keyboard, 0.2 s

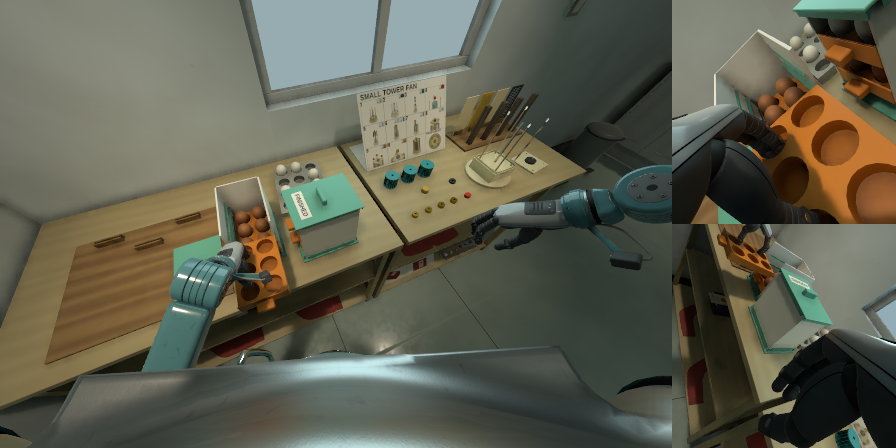R 336 422 249, -2 100 3, -89 -3 46, 25, tips 15 27 125, 21 67 125, 5 67 125. L -227 537 232, 2 100 1, 36 0 -93, 60, tips 15 -7 124, 21 -82 125, 4 -83 125. Base. Head -3 55. Camera 675, 0 82 58, 100 0 0

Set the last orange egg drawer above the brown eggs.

L> a5 r1 w13 x15
